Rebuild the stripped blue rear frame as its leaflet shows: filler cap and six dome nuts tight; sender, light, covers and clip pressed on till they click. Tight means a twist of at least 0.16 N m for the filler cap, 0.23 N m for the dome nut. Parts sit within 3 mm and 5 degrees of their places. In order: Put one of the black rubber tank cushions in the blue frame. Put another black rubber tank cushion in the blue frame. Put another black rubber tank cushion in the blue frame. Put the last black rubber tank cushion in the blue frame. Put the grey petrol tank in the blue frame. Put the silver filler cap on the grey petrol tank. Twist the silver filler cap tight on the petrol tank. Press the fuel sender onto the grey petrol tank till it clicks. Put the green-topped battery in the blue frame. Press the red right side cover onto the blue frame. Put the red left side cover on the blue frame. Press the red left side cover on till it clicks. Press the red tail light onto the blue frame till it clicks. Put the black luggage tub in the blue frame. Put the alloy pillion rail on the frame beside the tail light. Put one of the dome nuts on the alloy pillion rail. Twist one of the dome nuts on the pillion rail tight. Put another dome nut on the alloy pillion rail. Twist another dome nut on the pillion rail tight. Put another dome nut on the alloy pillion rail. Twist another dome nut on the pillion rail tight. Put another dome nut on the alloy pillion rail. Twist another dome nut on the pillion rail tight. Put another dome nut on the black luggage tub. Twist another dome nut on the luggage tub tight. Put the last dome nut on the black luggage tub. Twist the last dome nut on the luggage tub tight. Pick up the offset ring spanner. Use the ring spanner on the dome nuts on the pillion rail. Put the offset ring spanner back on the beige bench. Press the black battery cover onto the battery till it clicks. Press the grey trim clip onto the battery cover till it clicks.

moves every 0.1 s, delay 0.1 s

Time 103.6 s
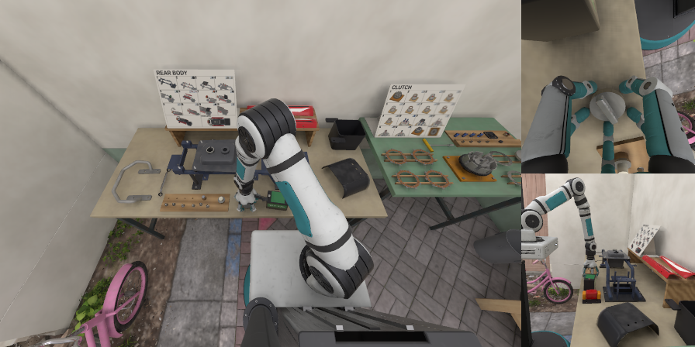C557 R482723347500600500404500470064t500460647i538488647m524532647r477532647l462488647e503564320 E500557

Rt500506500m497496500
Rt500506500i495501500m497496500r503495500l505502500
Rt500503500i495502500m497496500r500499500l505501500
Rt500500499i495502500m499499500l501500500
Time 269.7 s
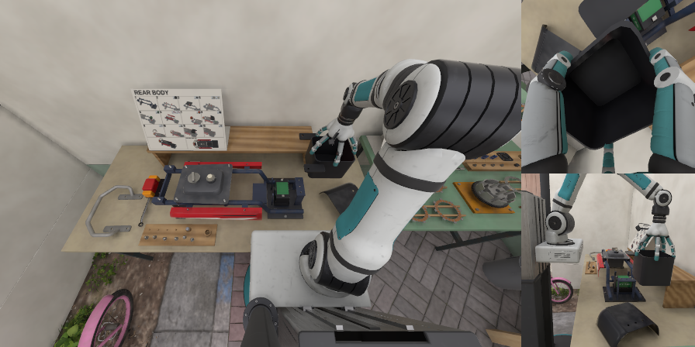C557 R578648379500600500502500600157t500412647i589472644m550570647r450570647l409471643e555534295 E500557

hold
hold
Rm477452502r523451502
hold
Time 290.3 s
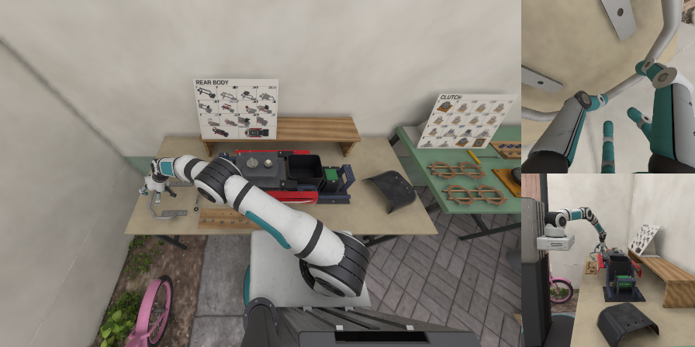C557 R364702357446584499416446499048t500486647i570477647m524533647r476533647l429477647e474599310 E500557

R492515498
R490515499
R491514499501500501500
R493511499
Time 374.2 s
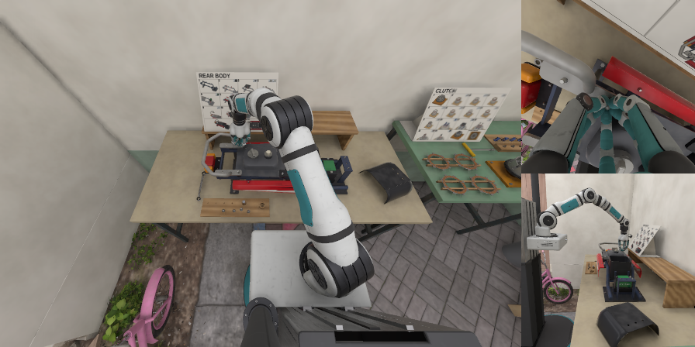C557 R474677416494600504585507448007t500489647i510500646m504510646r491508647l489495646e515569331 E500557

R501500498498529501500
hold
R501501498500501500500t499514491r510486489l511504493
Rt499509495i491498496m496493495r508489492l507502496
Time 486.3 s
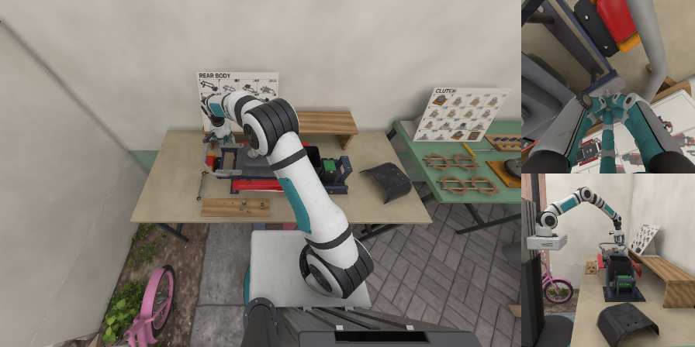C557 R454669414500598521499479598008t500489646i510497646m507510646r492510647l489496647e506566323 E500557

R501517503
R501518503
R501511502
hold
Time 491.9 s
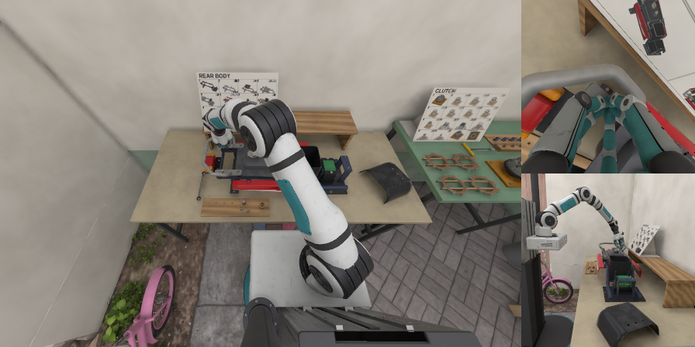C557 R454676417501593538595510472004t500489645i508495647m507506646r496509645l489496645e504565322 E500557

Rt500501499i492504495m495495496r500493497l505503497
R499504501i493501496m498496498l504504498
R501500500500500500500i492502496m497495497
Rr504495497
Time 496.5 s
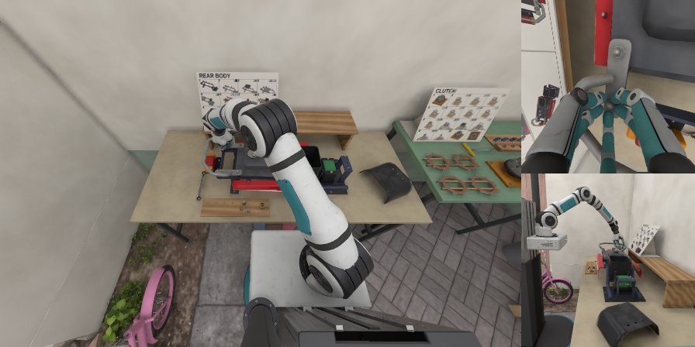C557 R453676416500593538437530428020t500482647i518494647m511514647r490515646l483495646e505565322 E500557

R501499499500452480500l499499500
R501498499500451480500l501499500
R501499499500451480500
R501500499500451480500
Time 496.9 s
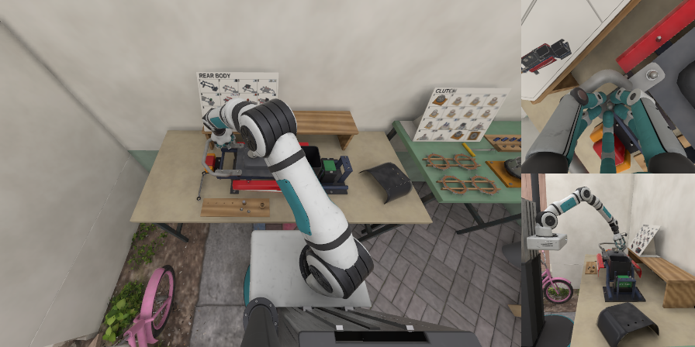C557 R454676417500593538509537408020t500482647i518494647m511514647r490515646l482494647e504565322 E500557

R501502498500451480500
R501501498500464486500
R501500499500484494500
hold
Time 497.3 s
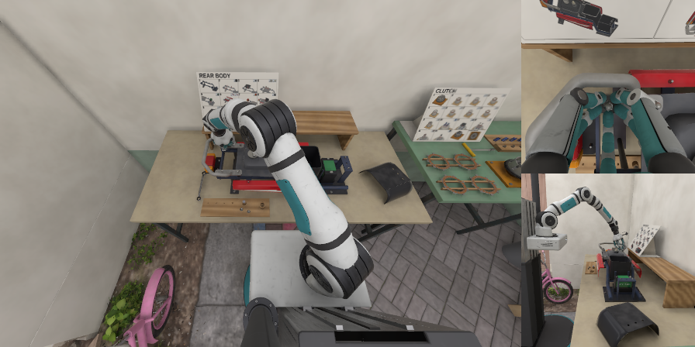C557 R453677416500593537559530425020t500482647i518494647m511514647r490515646l483494647e504566322 E500557

hold
Rt500501500i498500499
Rt500504500i495501499m497497500r502497500l504501500
Rt500505500i495502500m497496500l505502500
Rt500505500i495502500m497496500r502496500l505502500
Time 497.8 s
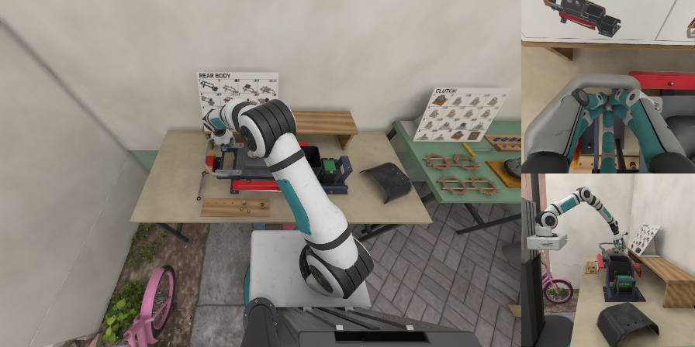C557 R453677416500593538559530425017t500484647i515495647m510513647r490514646l484495647e504566322 E500557

Rt500505500i495502500m497496500r499501500l505502500
Rt500505500i495502500m500499500l505502500
Rt500506499i494502499m500500499l501500499
Rt500504499i497500499m498497499r501499500l503501499
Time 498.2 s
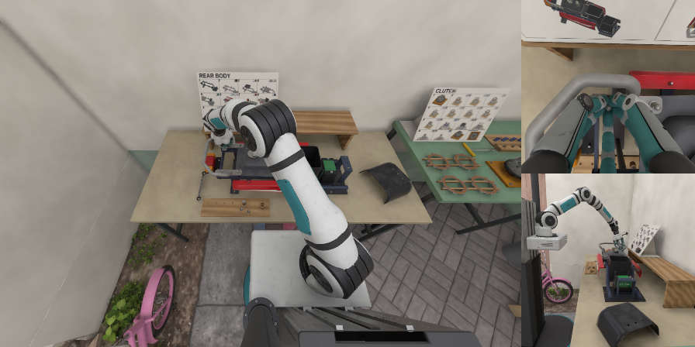C557 R453677417500593538559530425012t500489647i511497648m508512648r490514647l488496648e504566322 E500557

Rt500505497i492502495m494491495r505494497l509503495
Rt500508494i487503491m490486491r508489493l515505491
Rt500511493i483504489m489484489r509487491l518506489
R501500499500514506500i485505490m489485489r508489493
R501499498500533514500t500510494l516507489
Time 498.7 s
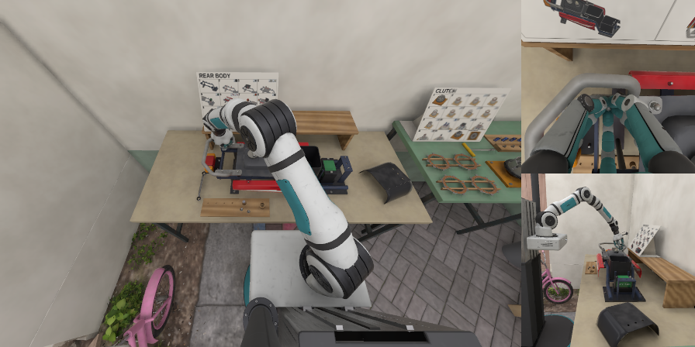C557 R453677416500593537553532421008t500491646i509497646m508509647r492512646l490496647e504566322 E500557

R501499498501545518500m489487490
R501500499501549520500m488488490r506488492
R500500499500549520500
R500499499500548520500i487508491m486489490r503486492l516505490
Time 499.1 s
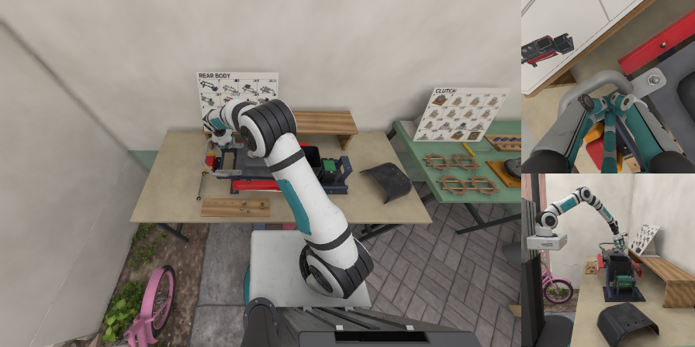C557 R454677416501593538491538408008t500491646i508495646m510508647r494514646l489497647e504566322 E500557

R500499498500548520500
R499500498501549520500i489510492m483491490r502485492l517503490
R499500499501549521500
R499500500501548521500
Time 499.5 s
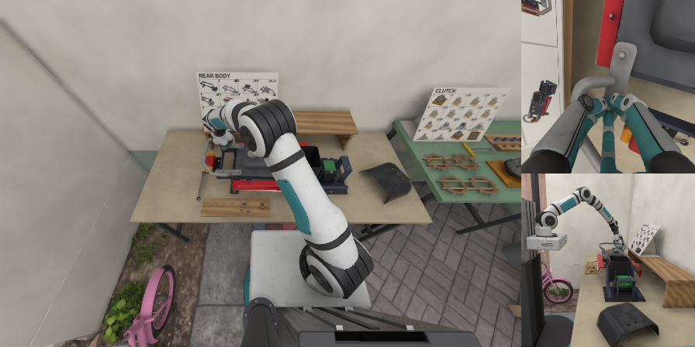C557 R454677416501593538424526440007t500492646i508495646m511507647r491510645l490497647e504566322 E500557

R498500500500548521500t501508495m481492489r507493495l517502489
R498500501500548520500
R498500501501549520500t501507496m480492489r510494494l517504489
R497500502501549521500t501506497i489506493r511492493l512508492
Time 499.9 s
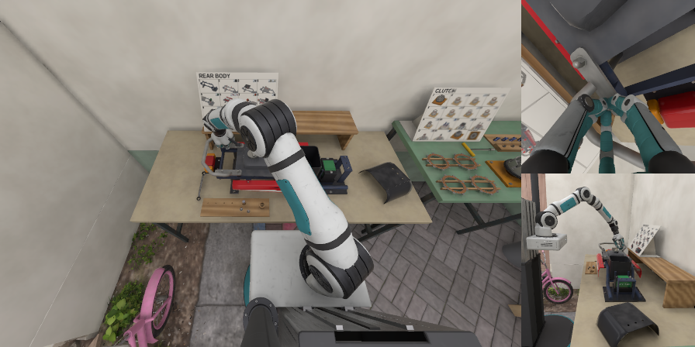C557 R454677416502593537401496515006t500493645i508498645m509508647r490509645l493494645e504566322 E500557

R498500502501548521500i488506492m482492489l513506491
R498500503501548521500
R499501503501549520500t501504498i492505495m490492492r507497496l509505494
R500502503501549520500t500502499i496502498m498493496r503503500l506505496
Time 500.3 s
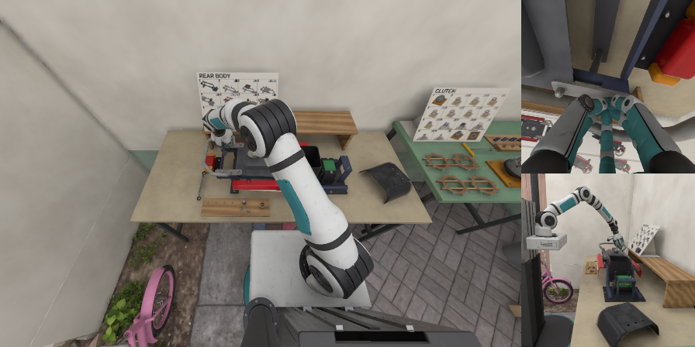C557 R453677416501593538440471574002t500492645i507499645m502509645r492506643l493494646e504565322 E500557

R501503503500548520500i497502499m499495498r503501500l506506496
R501503503500548521500
R501504503501549521500
R501504503501549520500t500503498i495501497m498493497r503500499
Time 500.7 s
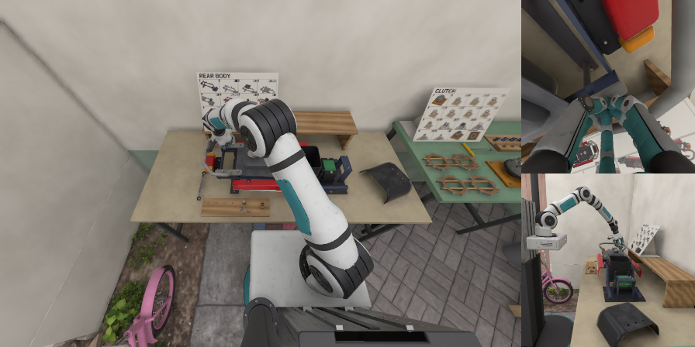C557 R453676416500593537503463593003t500492645i507498646m504509646r492507644l492495645e504565322 E500557

R501504503500548520500m497494496
R501504503500548520500i494501496l508504495
R502504503500548520500m496495496
R502504503500549520500m497494496l509503495
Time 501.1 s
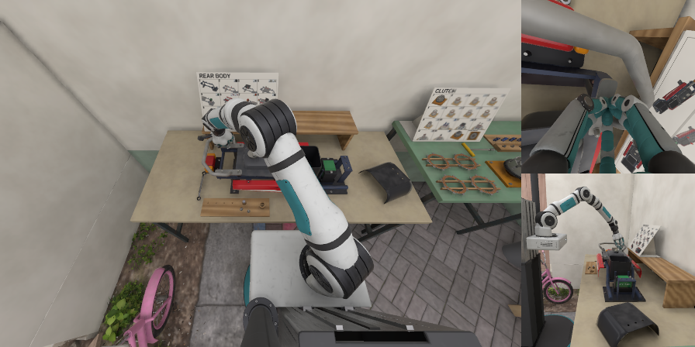C557 R453676416500593538578476558005t500491646i509498646m505509646r492509644l490496646e504565322 E500557

R502504502500549520500
R502504502500549520500l510502495
R502504501501548520500
R502504501501547519500l508503496
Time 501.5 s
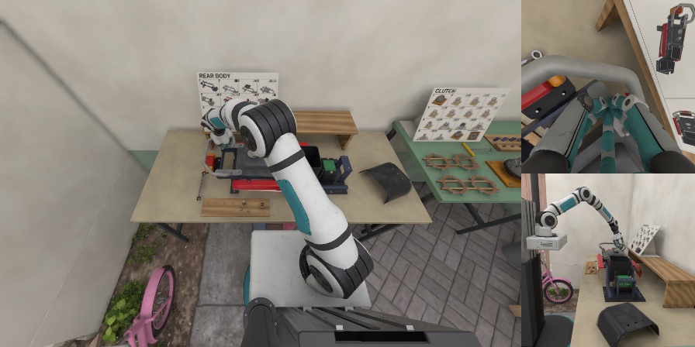C557 R453676417500593537600500500005t500491646i509498646m505509646r494509644l490496646e504565322 E500557

R502504501500533513500
hold
R501504501500503501500m496495497r501497499
hold
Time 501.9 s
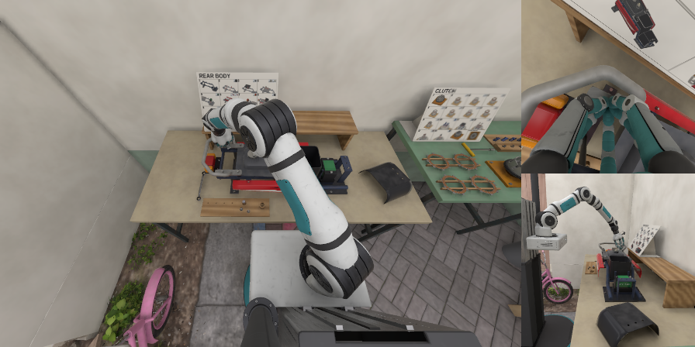C557 R453676417500593538592515463005t500491646i509498646m506509645r494509644l489496646e504565322 E500557

Rm496494497
Rt500504498i493501496m497495497r501498499l507503496
Rt500502499i497500499m499498499r500499500l503501499
R502503501500499500500t500499500i500499500m500501500r500501500l500499500
Ri501500500l499500500
R501502501500499500500t500499500i501499500m500501500r499501501
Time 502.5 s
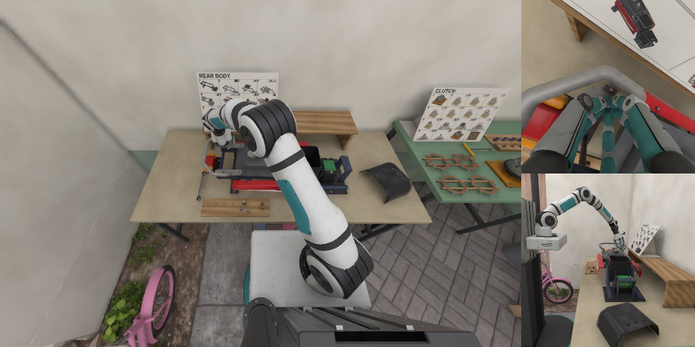C557 R453676417500593538592515463006t500490646i510498647m506510646r494509643l488496647e504565322 E500557

R501500500t500499500m501501500r499502501l500500499
R501499500500497499500t500498499i502499499m502502499r498503501l499500499
R501499500500483493500t500494500i505498500m503504500r495507502l496499500
R502499500501464486500i505498500m503503500r493509503
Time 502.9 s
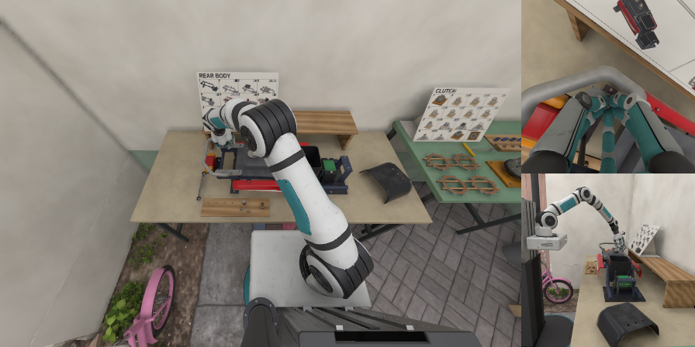C557 R453676416500593537594513467010t500488646i512497646m507512646r493511643l486495646e504565322 E500557

R502499499501454482500t500496501i504498500r493508503l497499500
R501498499500452481500t500498500i505497501m502501501r497503502
R500499499500452480500t500499500i504497501r500499501
R501499500500451480500i501499500
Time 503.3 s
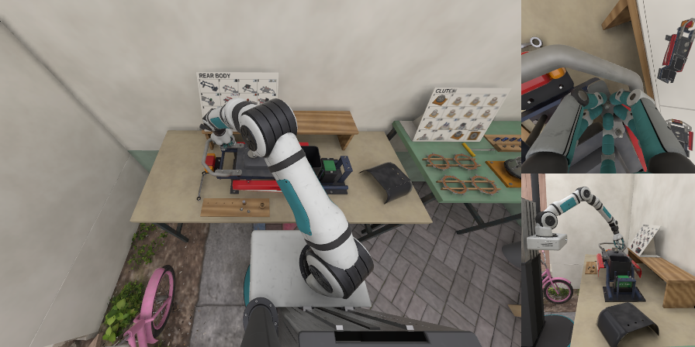C557 R453677416500593538594487532023t500483646i517495646m510514646r486519647l483495646e504565322 E500557

R501498499500451480500r502497500
R501498500500452481500
R501499500500452481500m504502501r502498500
R501500500500452480500m504502502
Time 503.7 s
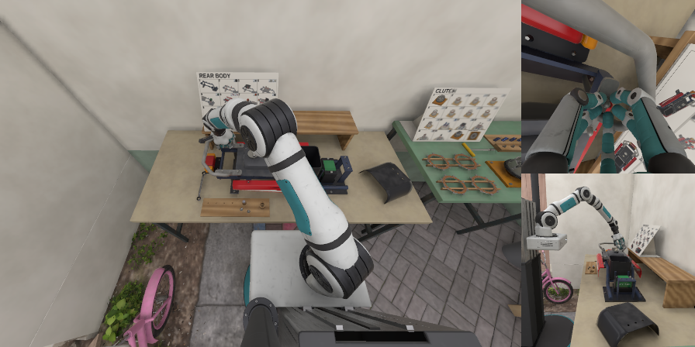C557 R453676416500593538543466583019t500482647i518494646m508513645r488516647l483494646e504565322 E500557

R501499500500452480500m504503502r501499500
R501499499500452480500
R501498499500451481500m500501500
R500498500500451481500m499500499
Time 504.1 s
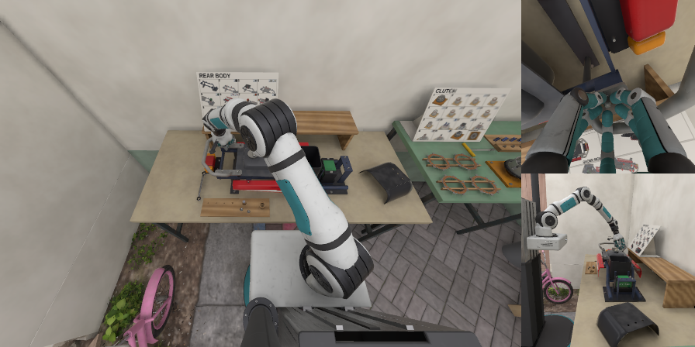C557 R454677416501592538468464588020t500482647i518494646m512515647r489512646l483494646e504565322 E500557

R501499500500452480500
R501500500500452480500r499505501
R500499500500452480500r499505502
R501498500500452480500r498504502
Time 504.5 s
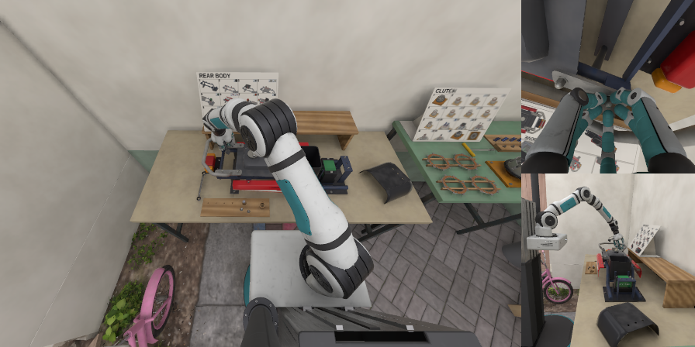C557 R454677416500593538411483543019t500482646i518494646m511515646r490514646l483494646e504565322 E500557

R501498498500451480500r499501501
R501499499500451480500
R501499500500452481500r500499499l497501501
R501500500500452481500
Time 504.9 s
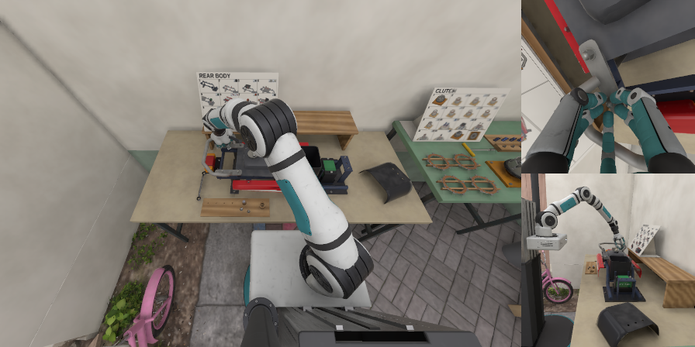C557 R453676416501592538404512473021t500482646i518494646m511515646r489516647l487494645e504565322 E500557

R501499500500452480500l494501502
R500499500500452480500l494500502
R500499499500451480500l495500502
R501499498500451480500l500500501
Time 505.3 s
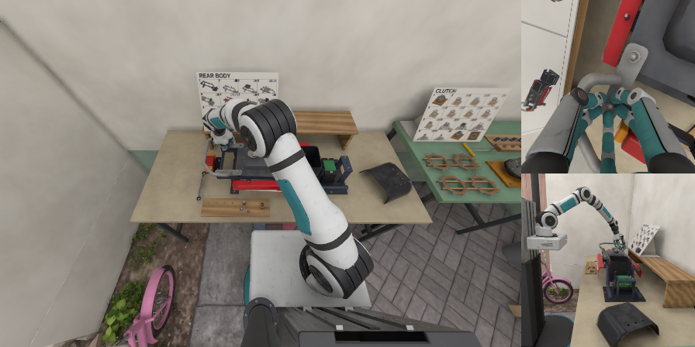C557 R453677417500593538451533419020t500482646i518494646m511515646r489515646l482495647e504565322 E500557

R502498498500452481500l502499500
R501499499500452481500
R501501499500451480500
R501502499500454481500
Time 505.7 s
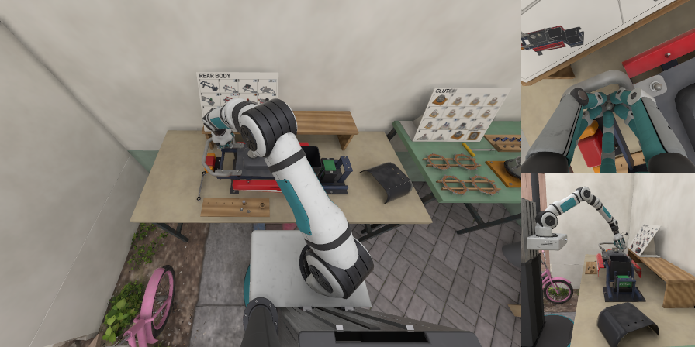C557 R453677416500593538526536411020t500482646i518494646m511515646r489515646l483494647e504565322 E500557

R501501499500472489500
R501499499500490496500
hold
hold
